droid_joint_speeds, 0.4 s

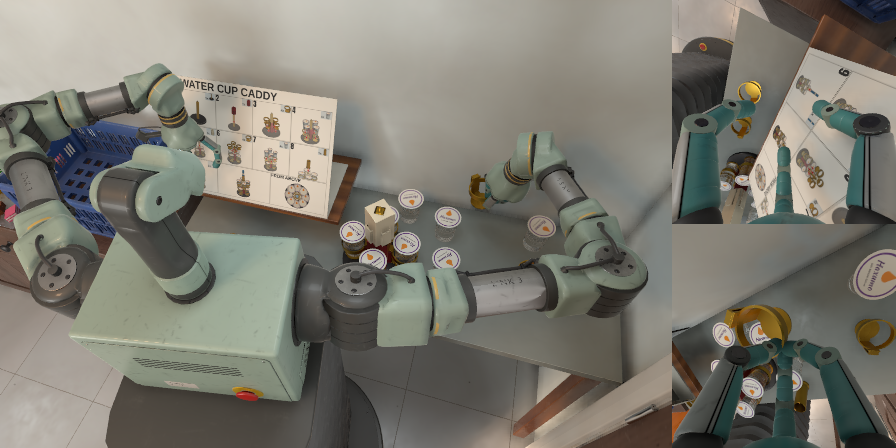R joints 73 81 -78 98 -113 79 -31, 469 -489 984, 28 13 -95, -86 -41 -31, 0, tips 0 -9 147, 4 3 144, -3 3 145. L joints 99 45 -99 106 -117 104 70, 485 228 1040, 0 0 -100, 73 68 0, 73, tips 0 45 147, 38 -22 146, -39 -22 147. Torso joints 430. Base. Camera -232 -266 1859, 56 13 -82, 12 -99 -7

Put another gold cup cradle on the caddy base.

[0.38, -0.32, -0.29, -0.14, 0.14, 0.49, -1.63, 0.98, 0.000, 0.003, -0.002, 0.003, -0.001, 0.001, 0.000, 0.000, 0.000, 0.00, 0.00, 0.00, 0.00, 0.00, 0.00, 0.00, 0.48, 0.000, 0.000, 0.000, 0.000, 0.000, 0.000, 0.000, 0.000, 0.000, -0.002, 0.000, 0.000, 0.000]
